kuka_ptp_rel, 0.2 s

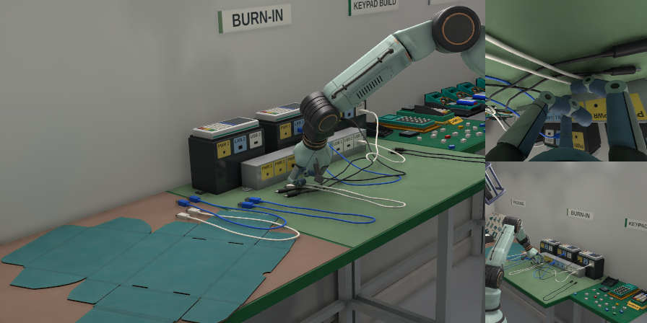R joints -43 35 82 -51 58 50, 527 304 816, 45 -33 -83, 86 41 31, 23, tips 0 27 98, 14 8 133, -14 8 133. Torso joints 110. Base. Camera -528 1545 1338, 69 -67 -27, -70 -71 -6

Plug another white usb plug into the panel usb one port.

PTP_REL {A1 0.03, A2 0.55, A3 0.04, A4 -0.29, A5 -0.35, A6 0.50}
GRIP(23.1)
SET_thumb({thumb_x 0.0, thumb_y 0.3, thumb_z 0.9})
